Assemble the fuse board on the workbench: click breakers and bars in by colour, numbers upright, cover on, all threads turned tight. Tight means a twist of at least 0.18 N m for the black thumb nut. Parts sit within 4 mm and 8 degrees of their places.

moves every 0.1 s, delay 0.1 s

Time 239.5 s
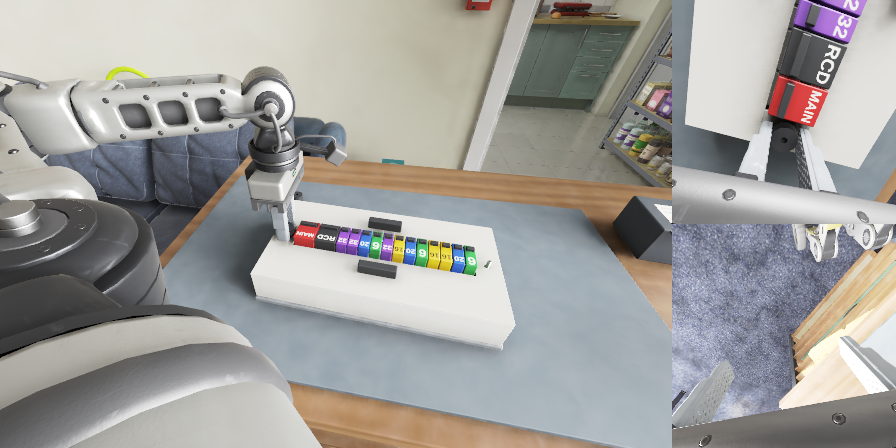C539 R606533205500600500434500575110e577494141 L477586345500600500484500401026e409532323 E549540

L500500500500537500500
L500500500500525500500
hold
hold
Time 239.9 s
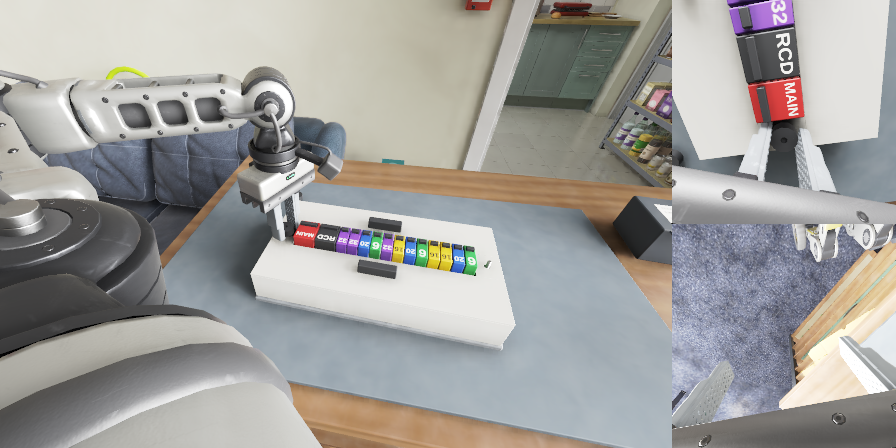C539 R606533205500600500434500575110e577494141 L477586345500600500442500419026e409531323 E549540

hold
L501500500500503500510
L501500500500502500506
hold
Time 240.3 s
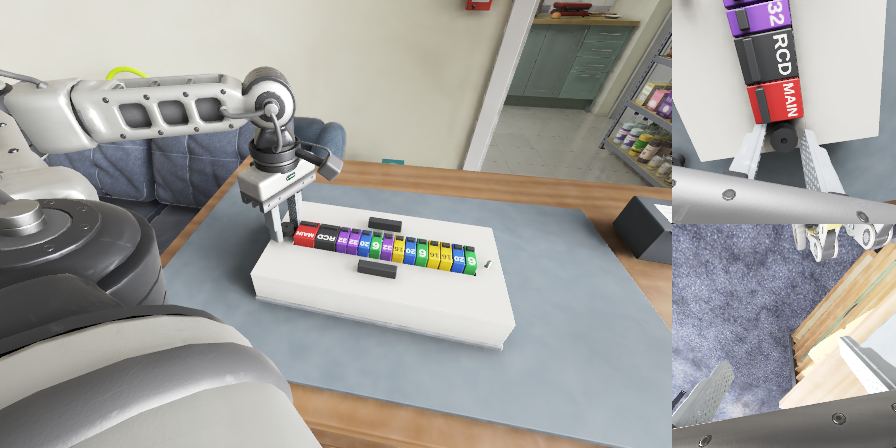C539 R606533205500600500434500575110e577494141 L478586345500600500440500420036e409531323 E549540

hold
L499497500
L499491500
L500484503500501500500
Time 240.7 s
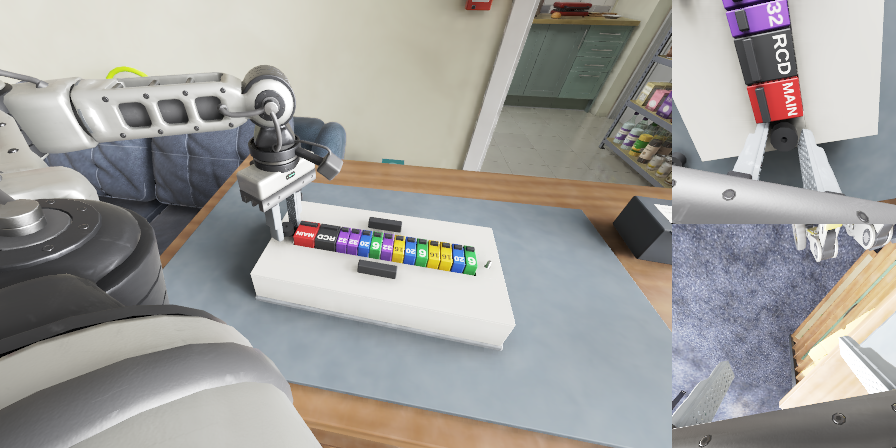C539 R606533205500600500434500575110e577494141 L477585345500600500440500420032e409531323 E549540

L500480506500502500500
L500484513500504500500
L500492522500507500500
L500499532500510500500
